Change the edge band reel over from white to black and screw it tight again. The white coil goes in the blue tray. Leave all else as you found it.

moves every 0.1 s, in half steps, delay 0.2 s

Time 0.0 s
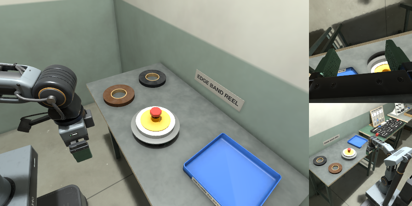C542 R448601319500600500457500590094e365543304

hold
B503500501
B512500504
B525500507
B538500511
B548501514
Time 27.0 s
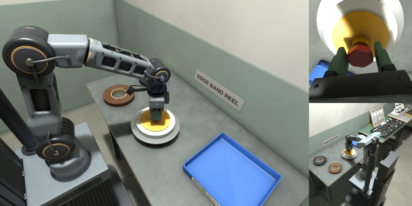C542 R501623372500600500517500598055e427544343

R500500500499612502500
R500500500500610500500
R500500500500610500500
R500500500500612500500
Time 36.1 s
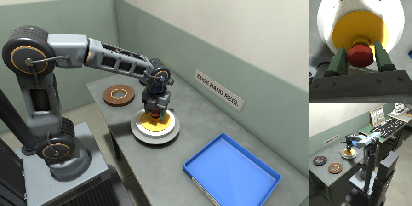C542 R500623372500600500591500460051e427544343

R500500500500500500490
R500500500500474500490
R500498500500430500490
R500498500500398500500
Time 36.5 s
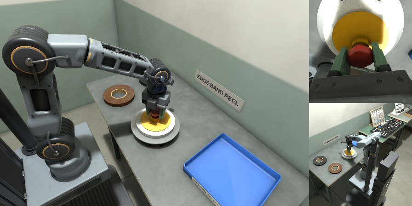C542 R501623372500600500594500465045e427544343

R500498500500388500500
R500498500500386500500
R500498500500386500500
R500498500500384500500
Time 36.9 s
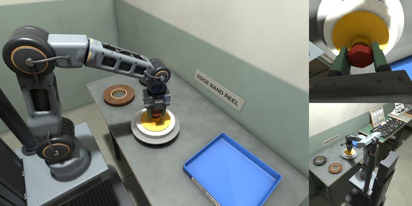C542 R501623372500600500587500550045e427544343

R500498500500386500500
R500498500500386500500
R500496500500386500500
R500496500500384500500
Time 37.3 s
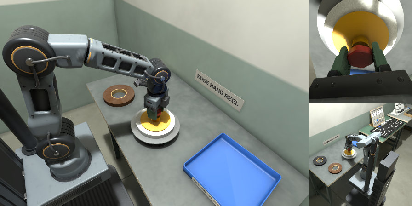C542 R501623372500600500533500595045e427544343

R500496500500384500500
R500496500500386500500
R500496500500386500500
R500496500500384500500
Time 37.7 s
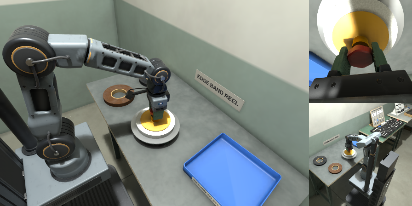C542 R501623372500600500444500583045e427544343

R500496500500384500500
R500494500500386500500
R500494500500386500500
R500494500502384501500
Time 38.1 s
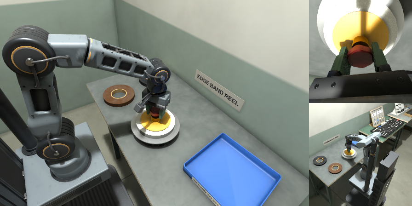C542 R501623372500600500403500525045e427544343

R500494500500384500500
R500494500500384500500
R500494500500386500500
R500494500500410500500
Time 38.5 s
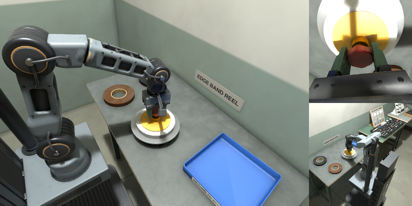C542 R501623372500600500417500445045e427544343

R500500500499454502500
R500500500499486502500
hold
hold
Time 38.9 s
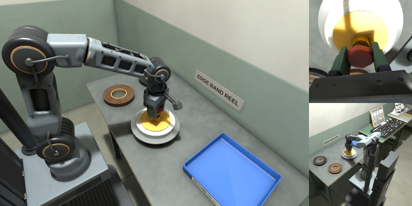C542 R501622372500600500446499416045e427544343

R499480495
R500462484
R505466449
R509486415
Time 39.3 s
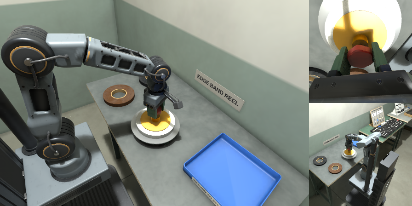C542 R501618370500600500446500416045e425544342

R510502394
R510506390
R510510387
R510518390
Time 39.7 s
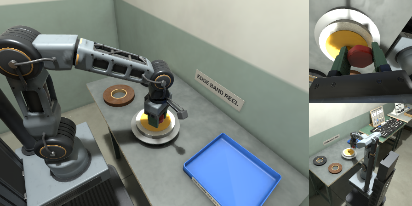C542 R502617351500600500446500416045e423543339

R509546407
R508576432
R504596465
R501602487
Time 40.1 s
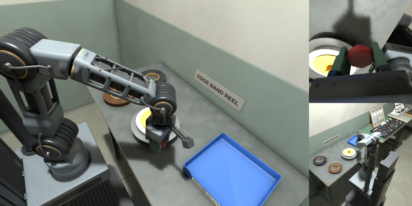C542 R504626332499600500446500416045e427544338

R498586499
R499562502
R499540502
R500526500
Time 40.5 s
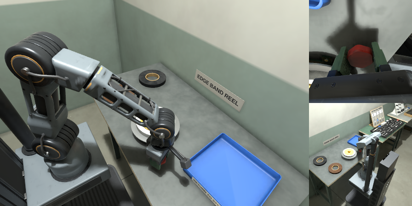C542 R504644330500600499446499416045e435545337

R500514500
hold
hold
R500504500500500500511
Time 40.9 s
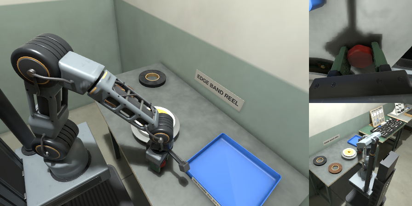C542 R504646330500600500446500416045e437546337

R500502500500500500515
hold
R500500500
hold
R500494500
R500478500
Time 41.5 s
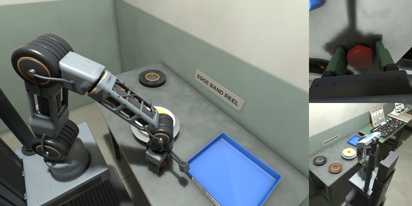C542 R504646330500600500446500416060e437546337

R500454500
R500426500
R500404504
R499400525
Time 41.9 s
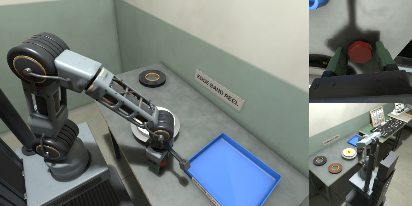C542 R504637330500600500446500416060e432545337

R496408549
R493438578
R491466597
R491490609
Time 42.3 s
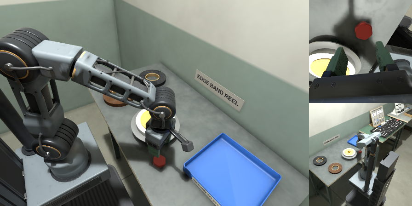C542 R504620337501600499446500416060e423543339

R490500613
R490508610
R490516602
R493538570
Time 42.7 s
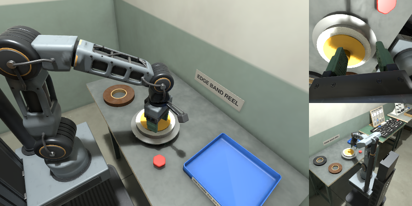C542 R502618359500600499446499416060e424543341

R497558536
R499560513
R500544504
R499524502
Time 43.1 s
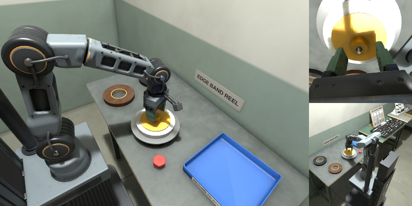C542 R501626371500600499446499416060e428544344

hold
hold
R500500500500500500460
R501500498500500500460
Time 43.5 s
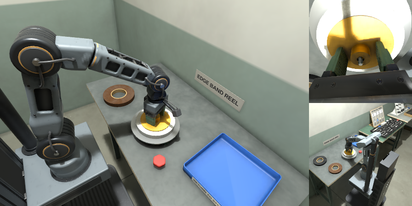C542 R501630372500600500446500416060e430544344

R501500498500500500460
hold
R500500500500500500460
R500500500500500500460
R500500500500500500463
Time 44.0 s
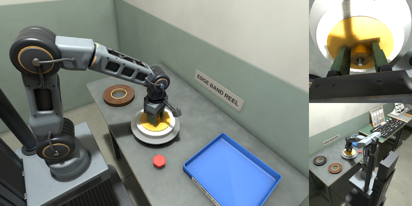C542 R501630371500600500446500416038e430544344

hold
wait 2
R500478500
R499454502
R499434502
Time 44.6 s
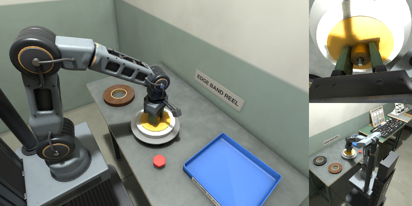C542 R501630371500600500446500416035e429544344

R502430508
R509446536
R514468569
R520492596
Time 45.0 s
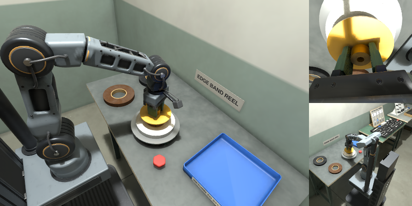C542 R501617373500600500446500416035e426544343

R521502608
R522508611
R522510611
R522514611
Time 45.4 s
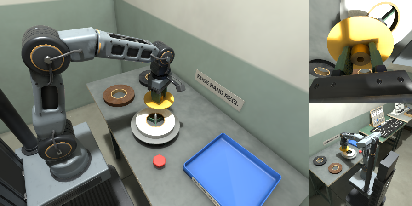C542 R505615393500600499446499416035e436547352

R521522606
R516552582
R512582554
R508602526
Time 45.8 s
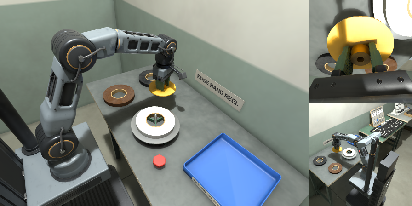C542 R509619415500600499446499416035e446554364

R502604508
R498584499
R498560499
R500540500
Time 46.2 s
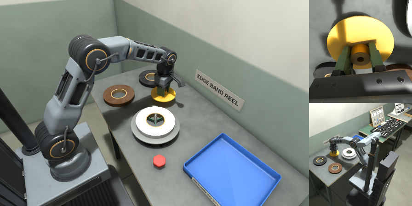C542 R510639420500600499446499416035e451559370

R501528498
R501514498
hold
hold
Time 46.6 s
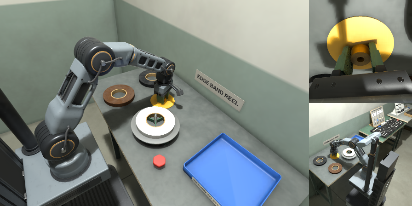C542 R510646420500600500446500416035e452560371

R501506498500500500520
R501502498500500500524
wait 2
R500500500
hold
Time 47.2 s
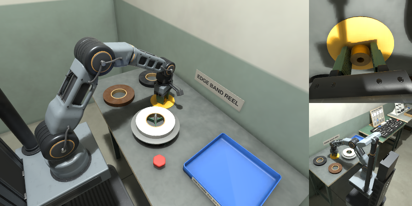C542 R511646420500600500446500416050e452560371

hold
R500496500
R500480500
R500460500
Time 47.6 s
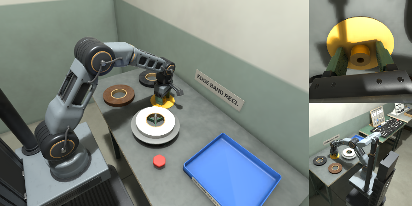C542 R510645420500600500446500416059e452560371

R500432500
R499412497
R495404485500504500500
R488410469500508500500
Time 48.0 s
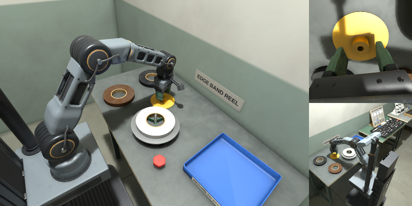C542 R510633420500600500446500416059e449557368

R478430443499512502500
R470454421499516502500
R464478408500520500500
R462492405500520500500
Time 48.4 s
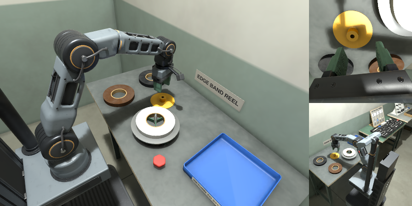C542 R506618409500600500439500421059e441550359

R463500403499520502500
R464502404499522502500
R464502404500522500500
R463500403498522499500
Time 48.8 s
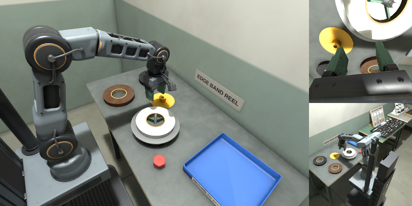C542 R498617389500600500428500431059e429544347

R463500403497520501500
R466502409499518502500
R475512433499514502500
R485518458498510499500
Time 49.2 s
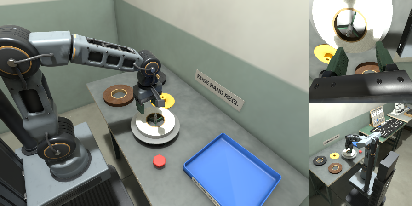C542 R491617369500600500419500442059e416543339

R493514480
hold
R500502500499500502500
hold
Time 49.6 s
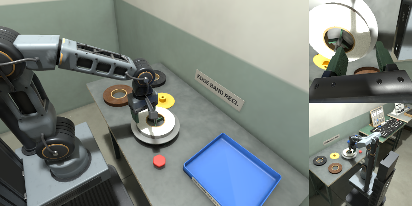C542 R488620364501600500416500446059e413543337

hold
R498520499500502500500
R499540502500504500500
R499562502500506500500
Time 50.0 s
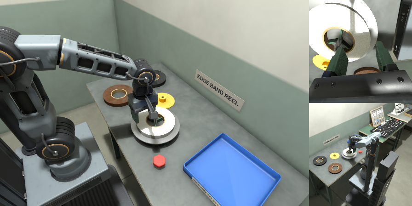C542 R488621364500600500416500446059e414543338

R499568502500506500500
R498560499
R500540500
R500520500
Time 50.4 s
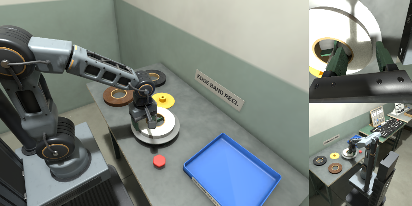C542 R488634364500600500414499449059e419543340

hold
hold
R500500500500500500460
R500500500500500500460
R500500500500500500460
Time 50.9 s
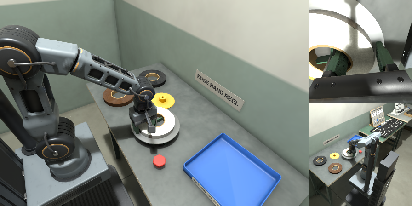C542 R488636364500600500414500449059e420543340

hold
R500500500500500500460
R500500500500500500490
R500500500500500500490
R500500500500500500490
